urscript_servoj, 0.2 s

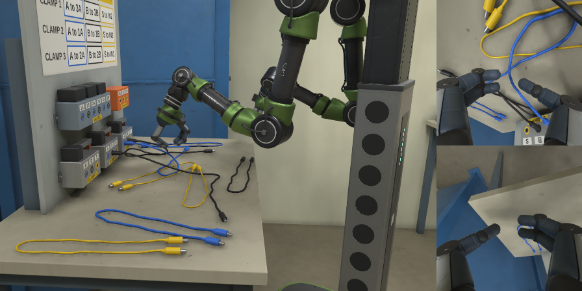R joints -17 -16 132 -39 -91 -94, 432 -184 82, 36 13 -92, -34 94 0, 26, tips 0 -22 129, 12 21 131, -12 21 131. L joints 0 5 113 -26 -97 -118, 516 245 71, 8 -19 -98, 39 91 -14, 26, tips 0 22 129, 12 -21 130, -12 -21 130. Torso joints 650. Base. Camera -321 1254 405, 52 -82 -25, -84 -54 1
servoj([-0.2910, -0.2816, 2.3079, -0.6739, -1.5836, -1.6454]) # right
rq_move(203) # right
set_thumb([0.000, -0.022, 0.129]) # right
set_index([0.012, 0.021, 0.131]) # right
set_middle([-0.012, 0.021, 0.131]) # right
servoj([0.0016, 0.0812, 1.9809, -0.4617, -1.6861, -2.0568]) # left
rq_move(202) # left
set_thumb([0.000, 0.022, 0.129]) # left
set_index([0.012, -0.021, 0.130]) # left
set_middle([-0.012, -0.021, 0.130]) # left
set_torso([0.650])
set_base([0.000, 0.000, 0.0000])

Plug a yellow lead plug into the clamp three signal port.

servoj([-0.2915, -0.2815, 2.3076, -0.6748, -1.5837, -1.6449]) # right
rq_move(202) # right
servoj([0.0406, -0.1481, 2.1825, -0.3167, -1.4758, -2.3291]) # left
